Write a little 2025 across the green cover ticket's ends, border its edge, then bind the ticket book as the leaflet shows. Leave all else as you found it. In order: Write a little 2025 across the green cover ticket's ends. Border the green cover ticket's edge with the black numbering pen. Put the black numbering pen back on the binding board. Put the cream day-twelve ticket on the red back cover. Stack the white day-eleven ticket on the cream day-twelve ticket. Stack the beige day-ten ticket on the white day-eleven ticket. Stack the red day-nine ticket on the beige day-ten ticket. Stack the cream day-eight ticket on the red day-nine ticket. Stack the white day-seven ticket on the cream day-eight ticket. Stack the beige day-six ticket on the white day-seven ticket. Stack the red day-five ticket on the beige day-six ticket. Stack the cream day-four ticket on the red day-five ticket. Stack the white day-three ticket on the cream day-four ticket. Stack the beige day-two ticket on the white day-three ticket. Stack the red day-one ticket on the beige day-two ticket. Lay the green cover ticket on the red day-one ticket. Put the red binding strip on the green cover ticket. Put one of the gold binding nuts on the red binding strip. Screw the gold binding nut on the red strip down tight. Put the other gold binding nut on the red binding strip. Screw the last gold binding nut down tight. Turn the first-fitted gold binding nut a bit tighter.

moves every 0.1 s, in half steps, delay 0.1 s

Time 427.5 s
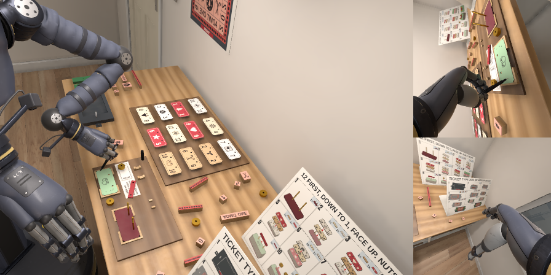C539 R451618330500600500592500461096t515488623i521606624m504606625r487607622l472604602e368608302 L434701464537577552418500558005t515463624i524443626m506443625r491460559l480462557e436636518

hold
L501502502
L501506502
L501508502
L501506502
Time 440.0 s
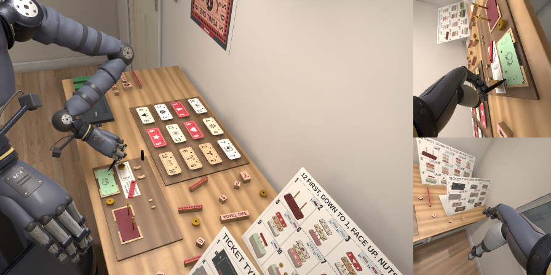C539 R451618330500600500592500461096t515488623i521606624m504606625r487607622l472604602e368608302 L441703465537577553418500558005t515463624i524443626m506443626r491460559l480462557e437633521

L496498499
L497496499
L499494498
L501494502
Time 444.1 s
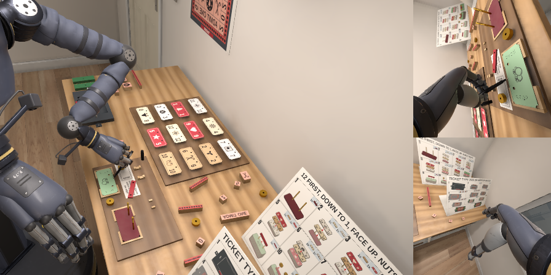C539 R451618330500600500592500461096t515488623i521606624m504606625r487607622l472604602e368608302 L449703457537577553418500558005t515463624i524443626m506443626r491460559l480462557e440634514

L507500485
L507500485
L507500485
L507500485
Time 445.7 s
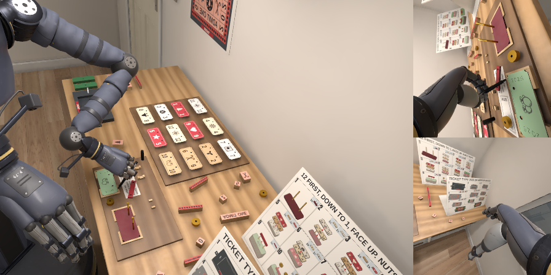C539 R451618330500600500592500461096t515488623i521606624m504606625r487607622l472604602e368608302 L454703445537577553418500558005t515463624i524443626m506443626r491460559l480462557e443636504

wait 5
L501500497
L501500496
L498500494
L498500494
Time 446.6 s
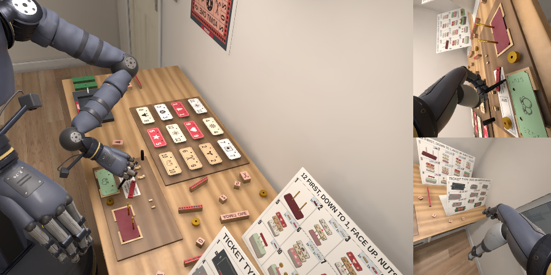C539 R451618330500600500592500461096t515488623i521606624m504606625r487607622l472604602e368608302 L454703444537577553418500558005t515463624i524443626m506443626r491460559l480462557e443636504

L496500495
L494500496
L490500495
L488500496
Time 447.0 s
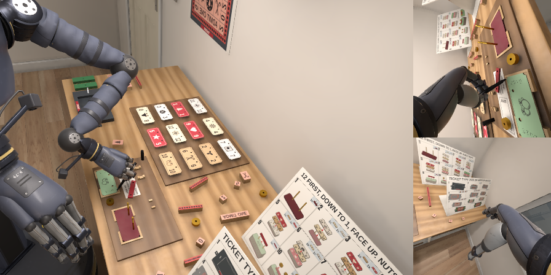C539 R451618330500600500592500461096t515488623i521606624m504606625r487607622l472604602e368608302 L453703443537577553418500558005t515463624i524443626m506443626r491460559l480462557e443637502

L488500496
L490500495
L489500493
L487500494
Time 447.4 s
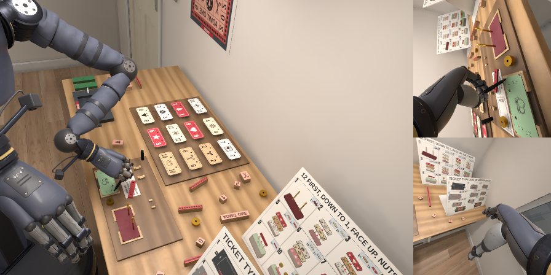C539 R451618330500600500592500461096t515488623i521606624m504606625r487607622l472604602e368608302 L451703442537577553418500558005t515463624i524443626m506443626r491460559l480462557e443638501

L488500496
L488500496
L490500495
L490500495
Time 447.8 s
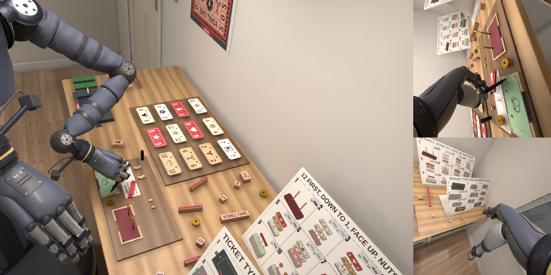C539 R451618330500600500592500461096t515488623i521606624m504606625r487607622l472604602e368608302 L448703441537577552418500558005t515463624i524443626m506443626r491460559l480462557e442640500

L488500496
L488500496
L490500495
L492500496
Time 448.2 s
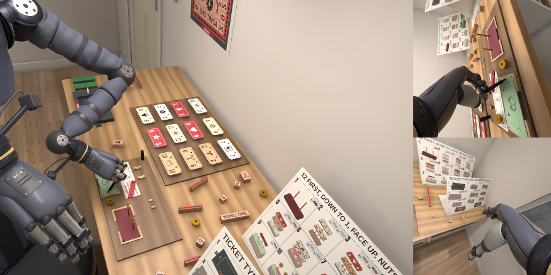C539 R451618330500600500592500461096t515488623i521606624m504606625r487607622l472604602e368608302 L446703440537577552418500558005t515463624i524443626m506443626r491460559l480462557e441641498

hold
hold
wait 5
L496500501
L494502502
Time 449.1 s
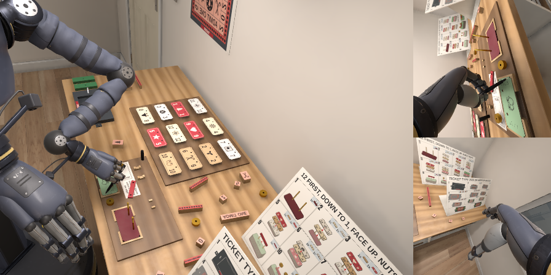C539 R451618330500600500592500461096t515488623i521606624m504606625r487607622l472604602e368608302 L445703440537577553418500558005t515463624i524443626m506443626r491460559l480462557e441642498

L492502503e503500497
L492500503
L495500504
L496500506
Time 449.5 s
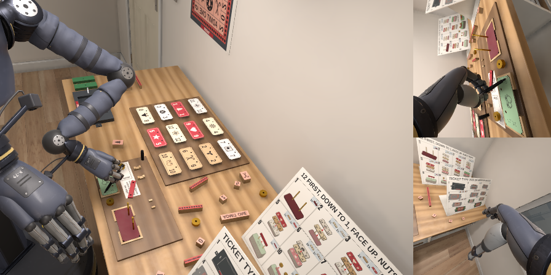C539 R451618330500600500592500461096t515488623i521606624m504606625r487607622l472604602e368608302 L444703440537577552418500558005t515463624i524443626m506443626r491460559l480462557e441642498

L495500510
L493500515
L493500515
L493500515
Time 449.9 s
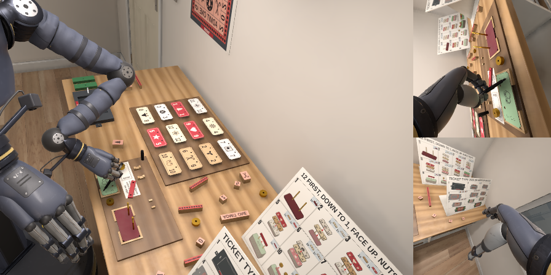C539 R451618330500600500592500461096t515488623i521606624m504606625r487607622l472604602e368608302 L442703443537577552418500558005t515463624i524443626m506443626r491460559l480462557e441641500

L493500515
L493500515
L493500515
L495500515
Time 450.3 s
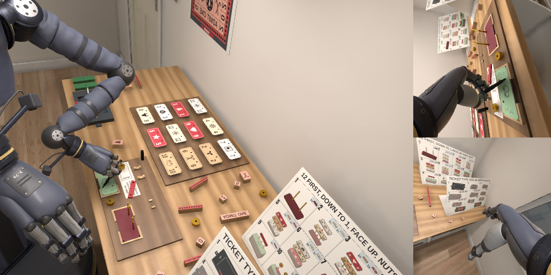C539 R451618330500600500592500461096t515488623i521606624m504606625r487607622l472604602e368608302 L441703446537577552418500558005t515463624i524443626m506443626r491460559l480462557e440641503

L495500515
L493500515
L493500515
L493500515
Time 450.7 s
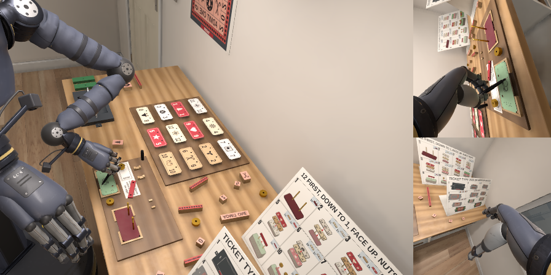C539 R451618330500600500592500461096t515488623i521606624m504606625r487607622l472604602e368608302 L439703449537577552418500558005t515463624i524443626m506443626r491460559l480462557e439641505

L493500515
L493500515
L493500515
L493500515e500494506
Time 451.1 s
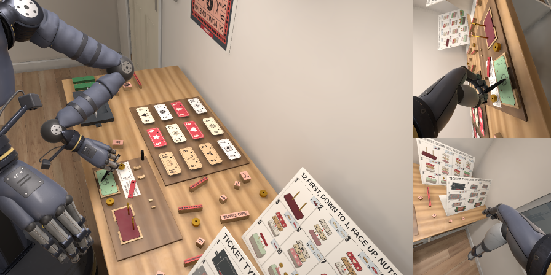C539 R451618330500600500592500461096t515488623i521606624m504606625r487607622l472604602e368608302 L438703453537577552418500558005t515463624i524443626m506443626r491460559l480462557e438640508

L495500515
L495500515
L492500513
L492500513
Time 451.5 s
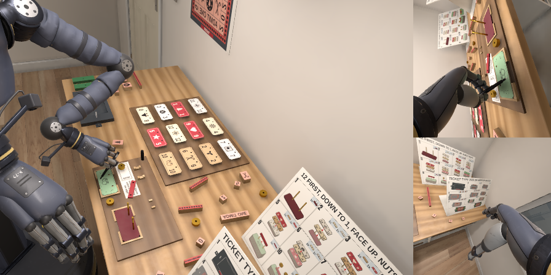C539 R451618330500600500592500461096t515488623i521606624m504606625r487607622l472604602e368608302 L436703456537577552418500558005t515463624i524443626m506443626r491460559l480462557e438639510

L493500515
L493500515
L493502515
L493502515
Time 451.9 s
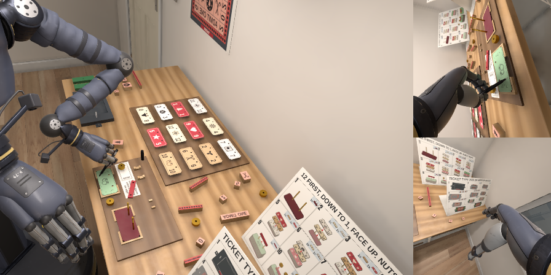C539 R451618330500600500592500461096t515488623i521606624m504606625r487607622l472604602e368608302 L435703459537577552418500558005t515463624i524443626m506443626r491460559l480462557e437639513

L493500515
L493498515
L493500515
L495500515
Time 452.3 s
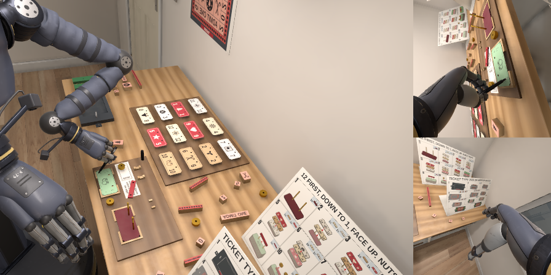C539 R451618330500600500592500461096t515488623i521606624m504606625r487607622l472604602e368608302 L433703462537577552418500558005t515463624i524443626m506443626r491460559l480462557e436638515

L495500510
L496500508
hold
hold
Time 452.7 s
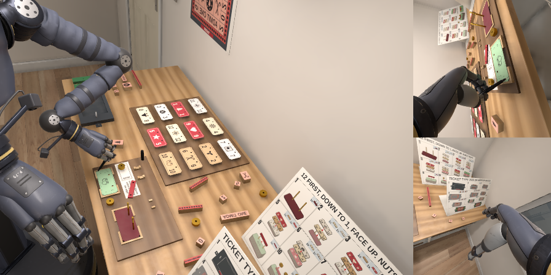C539 R451618330500600500592500461096t515488623i521606624m504606625r487607622l472604602e368608302 L432703464537577553418500558005t515463624i524443626m506443626r491460559l480462557e436638517

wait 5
L501500504
L501500508
L501500508
L503500508
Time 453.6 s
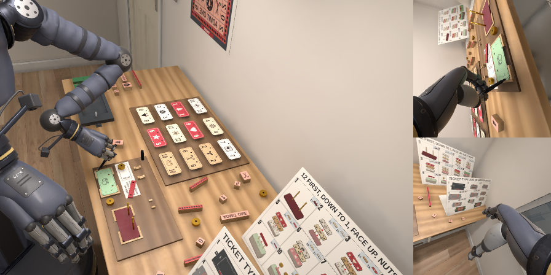C539 R451618330500600500592500461096t515488623i521606624m504606625r487607622l472604602e368608302 L433703465537577553418500558005t515463624i524443626m506443626r491460559l480462557e435637518

L504500505
L506500504
L508500504
L510500505
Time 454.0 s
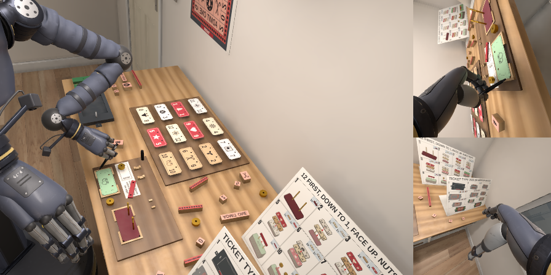C539 R451618330500600500592500461096t515488623i521606624m504606625r487607622l472604602e368608302 L434703466537577553418500558005t515463624i524443626m506443626r491460559l480462557e435636519

L512500504
L512500504e507490502
L512500504
L511500507
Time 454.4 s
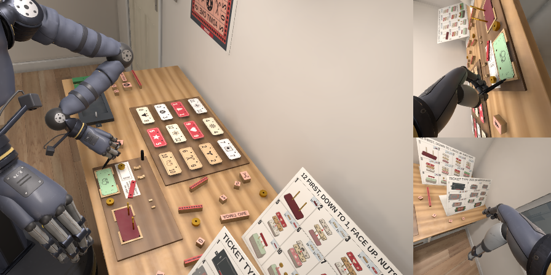C539 R451618330500600500592500461096t515488623i521606624m504606625r487607622l472604602e368608302 L436703467537577552418500558005t515463624i524443626m506443626r491460559l480462557e436634520

L511500507
L511500507
L510500505
L512500504
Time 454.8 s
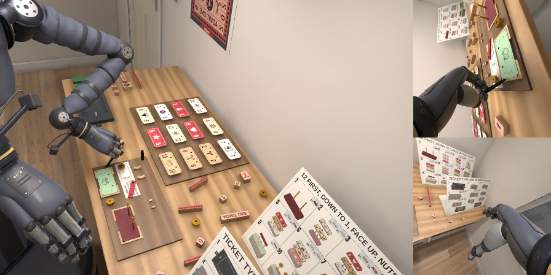C539 R451618330500600500592500461096t515488623i521606624m504606625r487607622l472604602e368608302 L439703468537577552418500558005t515463624i524443626m506443626r491460559l480462557e436632522

L512500504
L510500505
L508500506
L508500504
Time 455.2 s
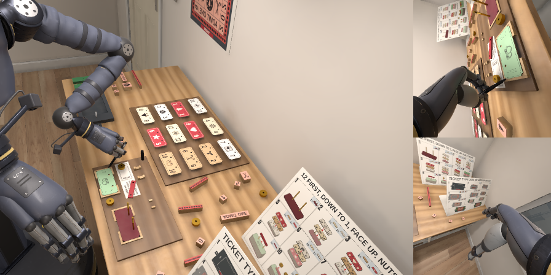C539 R451618330500600500592500461096t515488623i521606624m504606625r487607622l472604602e368608302 L441703469537577553418500558005t515463624i524443626m506443626r491460559l480462557e436630523

L506500500
L508500497
L508500497
L508500497
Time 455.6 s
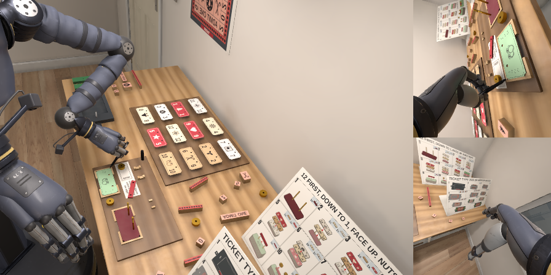C539 R451618330500600500592500461096t515488623i521606624m504606625r487607622l472604602e368608302 L443703469537577553418500558005t515463624i524443626m506443626r491460559l480462557e437630524

L505500496
L502500495
L501498496
L499496496
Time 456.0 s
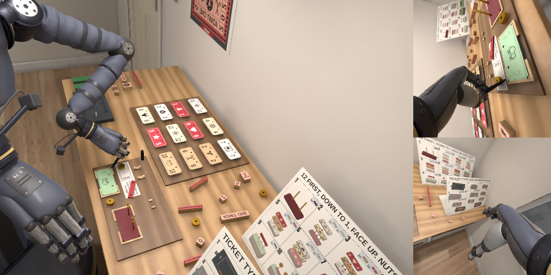C539 R451618330500600500592500461096t515488623i521606624m504606625r487607622l472604602e368608302 L443703468537577553418500558005t515463624i524443626m506443626r491460559l480462557e437630523

L497494497
L497492499
L503484497
L508476493
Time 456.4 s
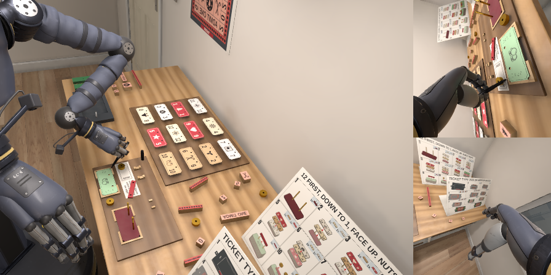C539 R451618330500600500592500461096t515488623i521606624m504606625r487607622l472604602e368608302 L443701468537577552418500558005t515463624i524443626m506443626r491460559l480462557e437629523

L520476484e514486491
L530478477
L531484474
L524488477
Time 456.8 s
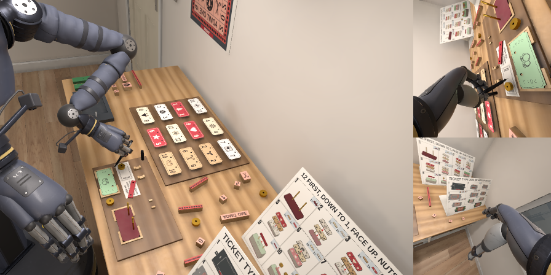C539 R451618330500600500592500461096t515488623i521606624m504606625r487607622l472604602e368608302 L449696463537577553418500558005t515463624i524443626m506443626r491460559l480462557e440627521

L514492486
hold
hold
hold
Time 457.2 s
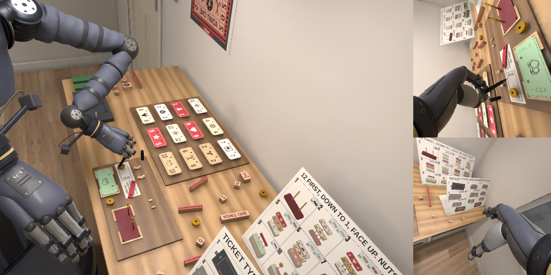C539 R451618330500600500592500461096t515488623i521606624m504606625r487607622l472604602e368608302 L451695462537577553418500558005t515463624i524443626m506443626r491460559l480462557e441627520

hold
L504502499492488503500
L509506497487476507500
L511508496484472510500
L511508496484472508500
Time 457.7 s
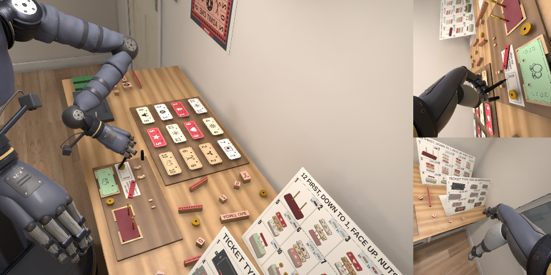C539 R451618330500600500592500461096t515488623i521606624m504606625r487607622l472604602e368608302 L452696461528581551412500548005t515463624i524443626m506443626r491460559l480462557e441628520

L512508498484470508500
L512508498481470507500e500498500
L512508498480470505500
L512508498480470505500
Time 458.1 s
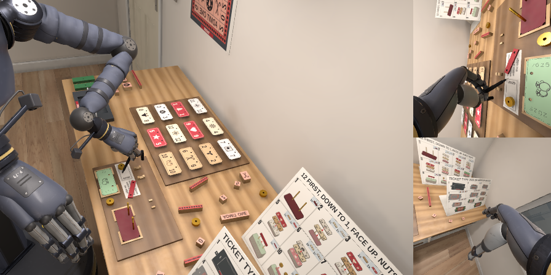C539 R451618330500600500592500461096t515488623i521606624m504606625r487607622l472604602e368608302 L454698460513589544404501527005t515463624i524443626m506443626r491460559l480462557e440628520

L510508499482470504500
L510508499482470502500
L512508498481470500500
L510508499481470500500
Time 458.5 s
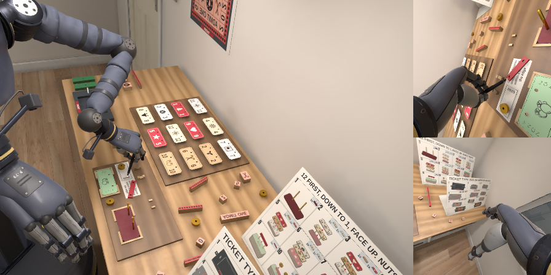C539 R451618330500600500592500461096t515488623i521606624m504606625r487607622l472604602e368608302 L456701459501594533400500504005t515463624i524443626m506443626r491460559l480462557e438629521

L510508499480470499500
L508508499480470499500
L508510499482470496500
L510510499481470494500e496506501
